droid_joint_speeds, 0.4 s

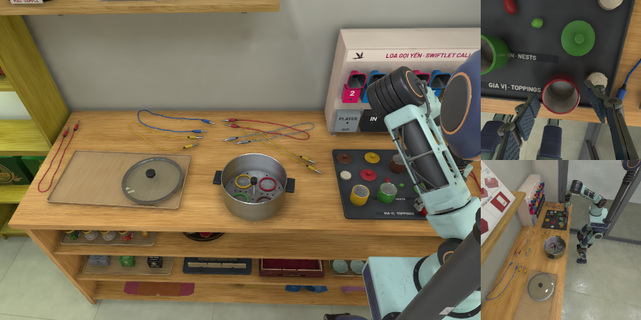R joints -34 55 -66 129 73 51 -103, 378 -131 62, 1 -1 -100, 36 -93 1, 74. Torso joints 402. Base. Camera -319 443 1006, 68 4 -73, 3 -100 -3

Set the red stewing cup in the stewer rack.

[0.00, 0.00, 0.00, 0.00, 0.00, 0.00, 0.00, 0.62, 0.000, 0.000, 0.000, 0.000]
